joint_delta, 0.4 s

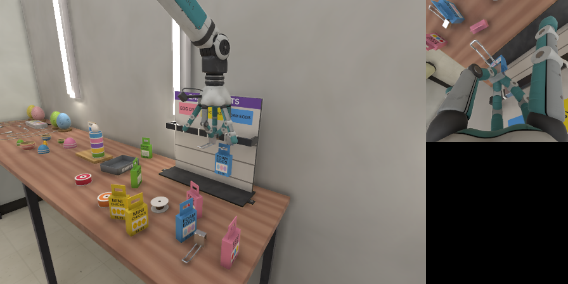R joints 4 37 87 0 54 -6, 676 -39 258, 5 0 -100, 100 4 5, 11, tips 0 -14 146, 100 -33 140, 7 11 145, -7 11 146, -98 -32 141. Torso joints 823. Base. Camera 176 -453 422, 73 61 -29, 65 -76 4

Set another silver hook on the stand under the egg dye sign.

R407498485499506577489t500520487i500500501m493486491r508483489l498499499
